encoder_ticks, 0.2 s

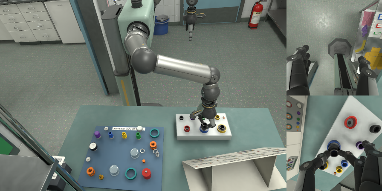R joints -35 111 16 98 -66 14 -19, 445 -541 103, 1 0 -100, -64 77 0, 20, tips 0 -20 145, 23 79 144, 0 18 146, -23 79 144. L joints 130 39 -110 135 -73 26 -86, 380 155 236, 0 0 -100, 0 -100 0, 126, tips 0 76 145, 23 -74 147, 0 -74 147, -23 -74 147. Torso joints 767. Base. Camera 312 -1157 945, -19 68 -71, 98 14 -12
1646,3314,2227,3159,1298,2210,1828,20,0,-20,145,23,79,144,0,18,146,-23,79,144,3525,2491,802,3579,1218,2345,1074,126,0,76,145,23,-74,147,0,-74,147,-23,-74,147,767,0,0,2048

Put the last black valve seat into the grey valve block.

1629,3322,2230,3144,1304,2228,1822,5,0,-11,142,23,78,145,0,5,142,-23,78,145,3525,2490,802,3579,1218,2345,1073,126,0,76,145,23,-74,147,0,-74,147,-23,-74,147,767,0,0,2048
